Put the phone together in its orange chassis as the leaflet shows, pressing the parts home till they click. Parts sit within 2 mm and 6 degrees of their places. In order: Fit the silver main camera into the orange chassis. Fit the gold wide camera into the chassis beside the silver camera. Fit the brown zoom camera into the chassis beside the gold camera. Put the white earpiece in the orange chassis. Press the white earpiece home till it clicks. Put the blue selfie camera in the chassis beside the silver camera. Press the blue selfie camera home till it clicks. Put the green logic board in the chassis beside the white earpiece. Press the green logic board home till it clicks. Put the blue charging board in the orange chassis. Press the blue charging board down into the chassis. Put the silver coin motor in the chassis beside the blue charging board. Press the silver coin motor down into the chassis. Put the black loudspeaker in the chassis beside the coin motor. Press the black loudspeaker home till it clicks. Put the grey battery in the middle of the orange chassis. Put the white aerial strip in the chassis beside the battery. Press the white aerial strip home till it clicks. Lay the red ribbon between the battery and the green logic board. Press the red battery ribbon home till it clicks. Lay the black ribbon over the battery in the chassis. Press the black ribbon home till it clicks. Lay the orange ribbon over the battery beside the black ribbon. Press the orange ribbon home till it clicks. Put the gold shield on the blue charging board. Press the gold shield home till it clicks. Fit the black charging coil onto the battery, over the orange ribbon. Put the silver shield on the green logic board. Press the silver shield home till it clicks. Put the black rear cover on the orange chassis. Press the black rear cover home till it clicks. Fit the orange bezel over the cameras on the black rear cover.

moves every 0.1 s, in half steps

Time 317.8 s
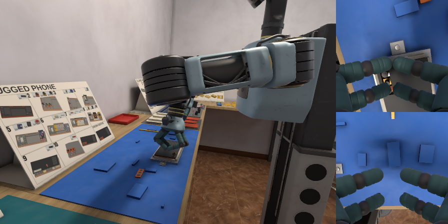C512 R522557483474596506525501597018t519483609i519517609m481517610r481482609e584490538 L505568407486596476413499549004t519511608i519490608m481489607r481511607e501502345

L425482488500606500500m500493502
L421488487502610500500
L419492486502612502500i500498500
L419496486502612502500
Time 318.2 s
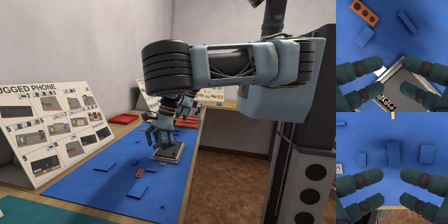C512 R522557483474596506525501597018t519483609i519517609m481517610r481482609e584490538 L493566405476596488454499589020t519518609i519482609m481482609r481518609e501497337

L419500486500614502500
L419502486500614502500
L419504486500614502500
L421508487502614500500
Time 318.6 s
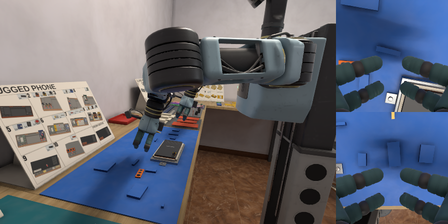C512 R522557482474596506525501597018t519483609i519517609m481517610r481482609e584490538 L480566404474596504513500599021t519518609i519482609m481482609r481518609e504494329

L421512485502612500500e512490472
L425514486502606500500
L431516487502598502500
L445520489502584502500
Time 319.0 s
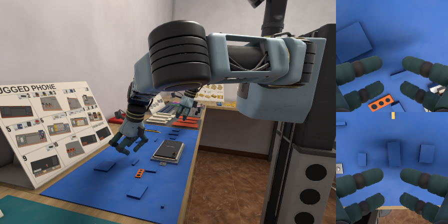C512 R522557482474596506525501597018t519483609i519517609m481517610r481482609e584490538 L470568402480597516560499580021t519518609i519482609m481482609r481518609e506493325

L459520492502570502500
L474516495502546502500
hold
hold
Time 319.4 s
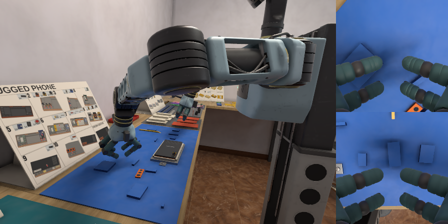C512 R521557482474596506525501597018t519483609i519517609m481517610r481482609e584490538 L463572401487596523585499552021t519518609i519482609m481482609r481518609e505495326

hold
hold
hold
L518486489500518500500
L541474477500540500500
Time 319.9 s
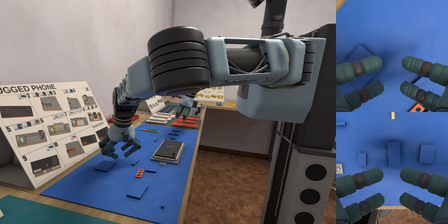C512 R522557482474596506525501597018t519483609i519517609m481517610r481482609e584490538 L463572401487596523586499551021t519518609i519482609m481482609r481518609e506495325

L577474458500570500500
L606486445500592500500
L608506446500594500500
L592520455500580498500
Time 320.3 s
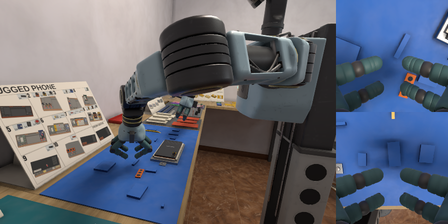C512 R522557482474596506525501597018t519483609i519517609m481517610r481482609e584490538 L474569395495596527598500518021t519518609i519482609m481482609r481518609e512494315

L559522471500554498500
hold
L513506494
hold
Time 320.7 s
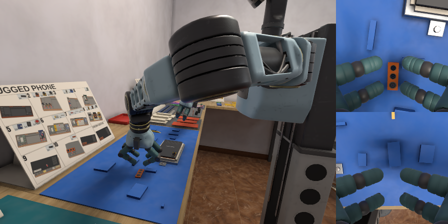C512 R521557482474596506525501597018t519483609i519517609m481517610r481482609e584490538 L484572391503596527599500488021t519518609i519482609m481482609r481518609e514495312

hold
hold
L504512499500502500500
L504526499
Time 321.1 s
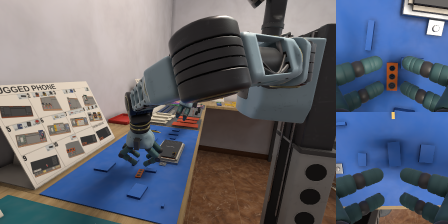C512 R522557482474596506525501597018t519483609i519517609m481517610r481482609e584490538 L484573391504596527599499487021t519518609i519482609m481482609r481518609e514495312

L504538499
L504538499
L502532498
L502522498
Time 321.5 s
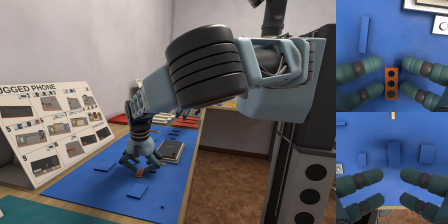C512 R521557482474596506525501597018t519483609i519517609m481517610r481482609e584490538 L484578391504596527599499487021t519518609i519482609m481482609r481518609e514497313

hold
hold
L502502498
Lt500495500i500505500m500505500r500495500
hold
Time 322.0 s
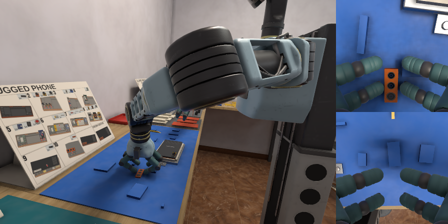C512 R522557482474596506525501597018t519483609i519517609m481517610r481482609e584490538 L484579391504596527599500487019t519518609i519482609m481483609r481518609e514498313

Lt500495500i500505500
Lt500495500i500505500m500504501r500496501
Lt500495500i500505500m500500501r500498501
Lt500495500i500505500r500501500
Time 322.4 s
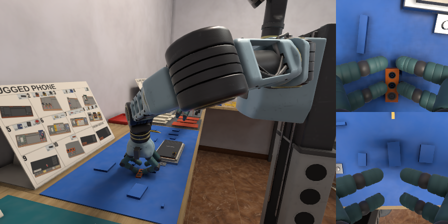C512 R522557482474596506525501597018t519483609i519517609m481517610r481482609e584490538 L484579390504596527599500487006t519511609i519489609m481486609r481514609e514497313

Lt500495500i500505500m500499500r500501500
Lt500495500i500505500
Lt500499500i500501500m500501500r500499500
Lt500499498i500502498m500503499r500497499
Li500503497m500504498r500496498
L502494498t500498498i500504497m500505498r500495498
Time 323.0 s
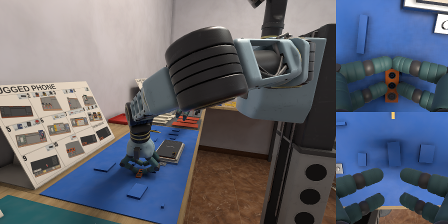C512 R522557482474596506525501597018t519483609i519517609m481517610r481482609e584490538 L484579390504596527599500487000t519506608i519493608m481487608r481513608e514498313

L502486498e498488502
L502478498t500498499
L502470498i500503498m500504498r500496498
L502466498t500497498i500504497m500505497r500495497
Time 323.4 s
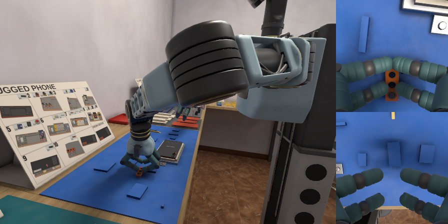C512 R521557482474596506525501597018t519483609i519517609m481517610r481482609e584490538 L484577390504596527599500487000t519506608i519494608m481488608r481512608e514496312

L502466500
L502474500t500497498i500505497m500506497r500494497
Lt500497498i500505496m500507496r500493496
Lt500496497i500506495m500507495
